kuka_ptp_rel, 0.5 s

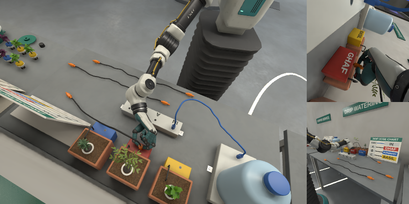R joints 29 31 65 83 -39 -135, 667 -424 87, 88 -30 -36, 33 94 3, 3, tips 15 34 106, 18 60 108, 7 45 63, -10 43 56, -22 41 51. Torso joints 365. Base. Camera 834 -410 681, -55 3 -83, -8 99 9

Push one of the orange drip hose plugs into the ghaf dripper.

PTP_REL {A1 0.40, A2 0.15, A3 -1.55, A4 2.34, A5 -0.39, A6 -1.75}
GRIP(0.0)
